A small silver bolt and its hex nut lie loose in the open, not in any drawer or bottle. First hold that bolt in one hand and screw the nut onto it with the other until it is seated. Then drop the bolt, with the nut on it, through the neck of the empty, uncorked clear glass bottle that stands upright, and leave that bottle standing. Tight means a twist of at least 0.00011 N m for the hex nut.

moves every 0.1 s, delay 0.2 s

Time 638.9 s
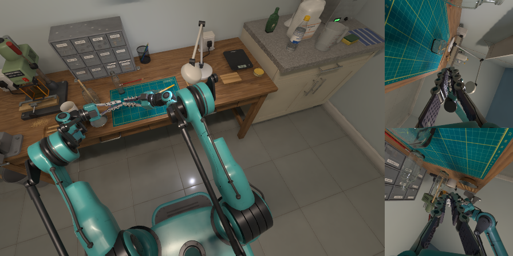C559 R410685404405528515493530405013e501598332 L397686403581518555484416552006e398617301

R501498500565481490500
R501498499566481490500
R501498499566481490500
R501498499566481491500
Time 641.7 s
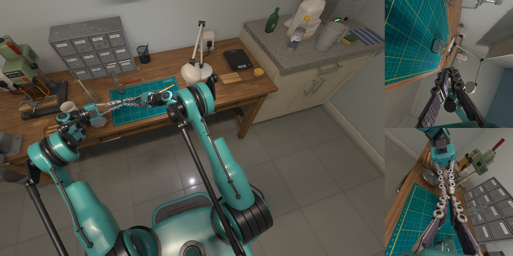C559 R410685404405527515498446584006e501598332 L397686403581518555484416552006e398617301

R501498500434519510500
R501498499434519510500
R501498499434519510500
R501498499435518510500
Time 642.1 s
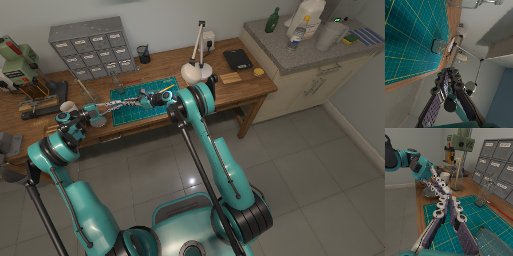C559 R410685405405527515523528593006e501598332 L397686403581518555484416552006e398617301

R501498499435518510500
R501498500435518510500
R501498499434519510500
R501498499434519510500
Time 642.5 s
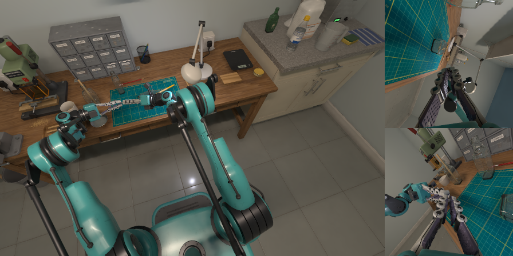C559 R409685405405527515531581550006e501598332 L397686403581518555484416552006e398617301

R501498499435519510500
R501498499435518510500
R501498500435518510500
R501498500434519510500
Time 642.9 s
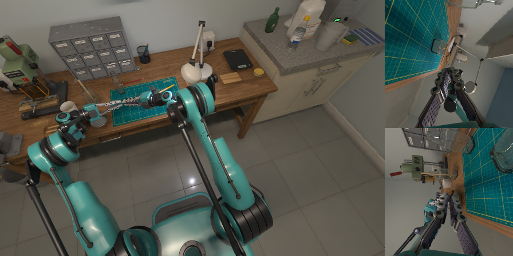C559 R409685404405527515523594473006e501598332 L397686403581518555484416552006e398617301

R501498500434519510500
R501498499435519510500
R501498499435519510500
R501498499435519510500
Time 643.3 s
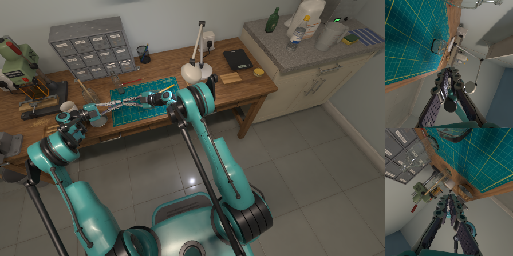C559 R409685405405527515497540408006e501598332 L397686403581518555484416552006e398617301

R501498499434519510500
R501498499434519510500
R501498500435519510500
R501498500435519510500
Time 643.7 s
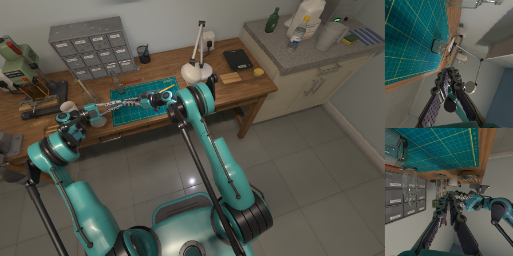C559 R409685404405527515475465410006e501598332 L397686403581518555484416552006e398617301

R501498500446515508500
R501498499466509505500
hold
hold
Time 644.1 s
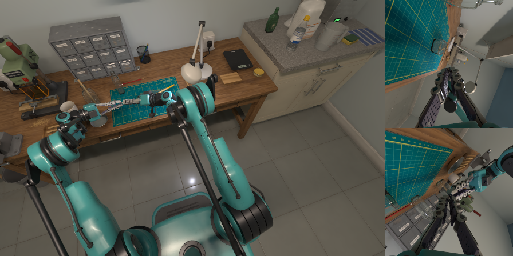C559 R409685405405528515469414460006e501598332 L397686403581518555484416552006e398617301

hold
hold
R501498500500500501510
R501498500500500501507
hold
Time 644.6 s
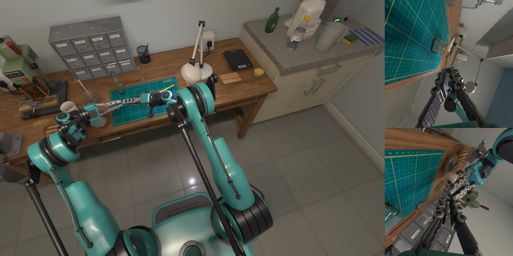C559 R409685404405528515469411467006e501598332 L397686403581518555484416552006e398617301

hold
R502498499504499499500
R502498499522494497500
R501498499542489494500
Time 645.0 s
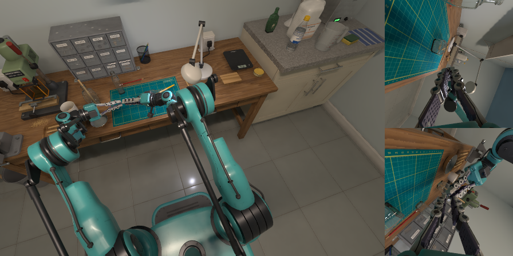C559 R409685405405527515470410467013e501598332 L397686403581518555484416552006e398617301

R501498499557484492500
R501498499563482491500
R501498500565482490500
R501498500565482490500
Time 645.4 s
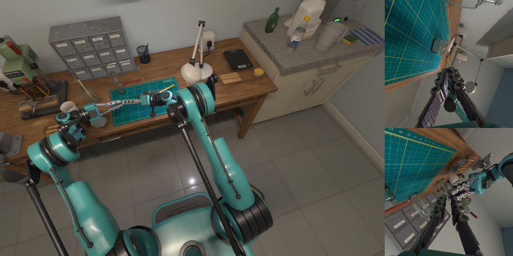C559 R409685404405527515471439427013e501598332 L397686403581518555484416552006e398617301

R501499499565481490500
R501499499565481490500
R501498499566481491500
R501498500566481491500
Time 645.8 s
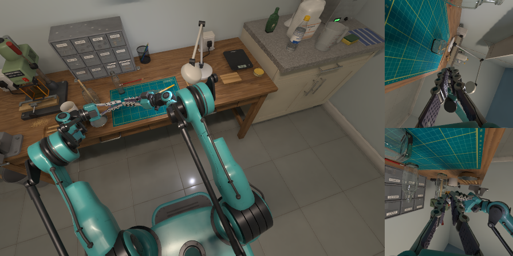C559 R409685404405528515484501401013e501598331 L397686403581518555484416552006e398617301

R501498500566481490500
R501498500565481490500
R501498499565481490500
R501498499565481491500
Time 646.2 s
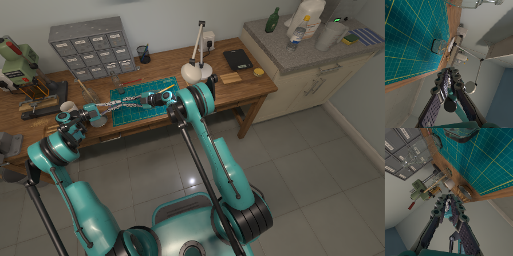C559 R409685405405527515512576437013e501598332 L397686403581518555484416552006e398617301

R502498499566481491500
R502498500566481491500
R501498500566482490500
R501498499566482490500
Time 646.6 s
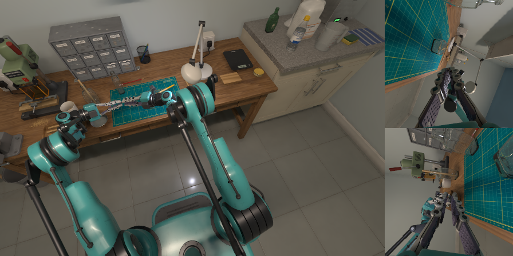C559 R409685405405527515529595510013e501598332 L397686403581518555484416552006e398617301

R501498499565481490500
R501498499565481490500
R501498500565481490500
R501498499566481491500
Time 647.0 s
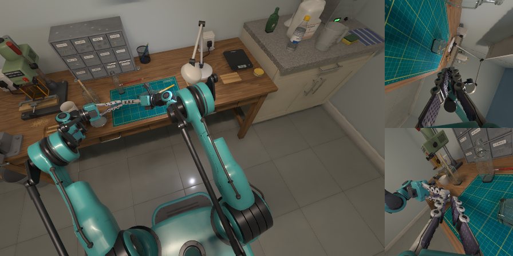C559 R409685404405527515530563572013e501598332 L397686403581518555484416552006e398617301

R501498499566481491500
R501499499566481491500
R501499500566482491500
R501498500562483491500
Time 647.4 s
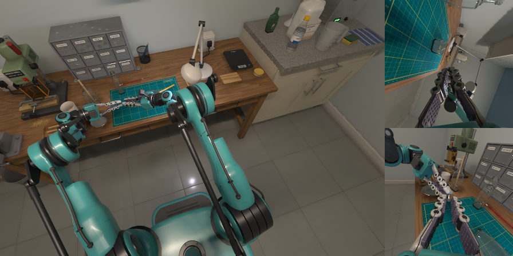C559 R409685404405527515510482598013e501598332 L397686403581518555484416552006e398617301

R501498499544488493500
R501498499524493496500
hold
R501498500502499500487
